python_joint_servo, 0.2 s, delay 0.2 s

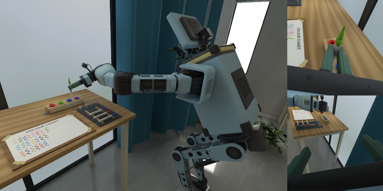R joints 87 34 -14 139 -102 75 -4, 435 -93 300, 46 86 -24, 86 -36 36, 110. L joints 123 56 -91 76 -157 91 87, 654 614 130, 29 87 -39, 93 -35 -11, 9. Torso joints 288. Base. Camera -231 972 472, 60 -70 -40, -74 -67 6
right.servo_j([1.516, 0.601, -0.238, 2.427, -1.779, 1.312, -0.077])
right.gripper.move(0.110)
left.servo_j([2.138, 0.972, -1.593, 1.324, -2.742, 1.581, 1.517])
left.gripper.move(0.009)
torso.move(0.288)
base.move(0.000, 0.000, 0.000)

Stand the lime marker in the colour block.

left.servo_j([2.114, 0.963, -1.571, 1.285, -2.757, 1.542, 1.610])
left.gripper.move(0.000)
